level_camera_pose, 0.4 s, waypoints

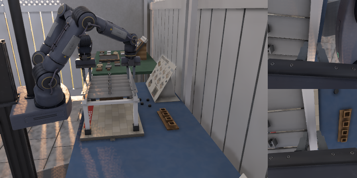R -25 384 1227, 0 100 0, 99 0 11, 22. L -284 384 1199, 0 100 0, -99 0 -11, 22. Base. Camera 1428, -1 35 94, 100 2 0
R494596557500600500599500511022 L429596550500600500401500489022 B500500500

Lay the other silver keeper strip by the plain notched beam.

R494599557500600500599500511000 L429599550500600500401500489000
